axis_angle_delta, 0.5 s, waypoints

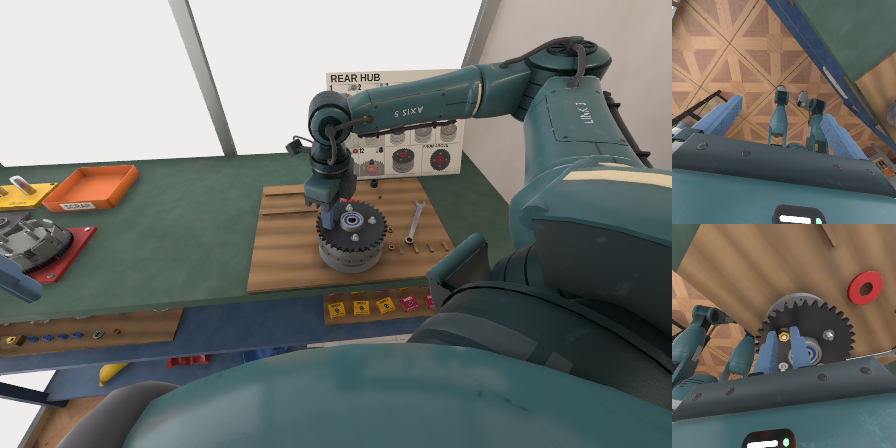R 386 -265 115, 0 0 -100, 46 -89 0, 18. L 378 177 261, 0 0 -100, 0 -100 0, 110. Base. Head -38 47. Camera 92 -49 484, 54 -42 -73, -61 -79 0

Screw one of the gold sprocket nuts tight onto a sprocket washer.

right position: 0.0 0.0 0.0; rotation: -0.01 -0.07 1.00 0.3; gripper: 0.0
left position: 0.0 0.0 0.0
base: 0.0 0.0 0.0
head: 0.2 0.0
